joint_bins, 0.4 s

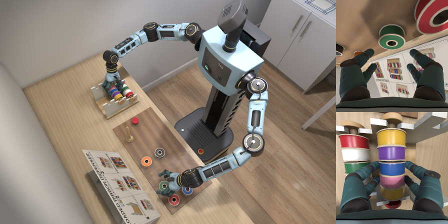R joints 52 59 -52 76 87 -72 6, 568 -361 101, 25 31 -92, 97 0 26, 49, tips 19 -32 130, 19 33 131, -19 33 131, -19 -32 131. L joints 76 49 -99 65 -62 35 46, 650 274 70, 47 -43 -77, 68 74 0, 73, tips 19 45 131, 19 -45 132, -19 -43 131, -19 44 131. Torso joints 694. Base. Camera 860 524 1333, -33 -40 -86, -81 59 4

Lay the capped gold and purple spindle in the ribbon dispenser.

128 128 128 128 128 128 128 99 128 113 131 128 155 137 128 153 137 128 103 136 118 122 132 117 133 124 117 167 128 128 128 128 128 128 128 128 128 128 128 128 128 128 128 128
